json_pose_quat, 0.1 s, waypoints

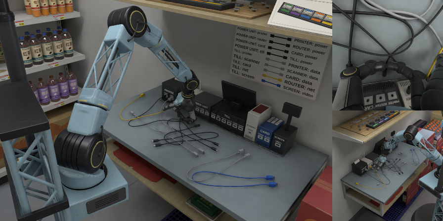R 713 311 8, 10 23 -97, -24 95 20, 0, tips 0 -16 158, 30 124 157, 0 6 161, -30 124 157. Base. Camera -126 -818 851, 47 73 -49, 85 -53 2
{"arm": {"position": [0.713, 0.311, 0.008], "rotation": [0.062, -0.117, 0.985, 0.107], "gripper": 0.000, "thumb": [0.000, -0.016, 0.158], "index": [0.030, 0.124, 0.157], "middle": [0.000, 0.006, 0.161], "ring": [-0.030, 0.124, 0.157]}, "base": [0.000, 0.000, 0.000]}

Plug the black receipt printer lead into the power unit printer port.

{"arm": {"position": [0.713, 0.311, 0.032], "rotation": [0.056, -0.118, 0.986, 0.108], "thumb": [0.000, -0.006, 0.153], "index": [0.030, 0.111, 0.167], "middle": [0.000, -0.006, 0.152], "ring": [-0.030, 0.112, 0.167]}}
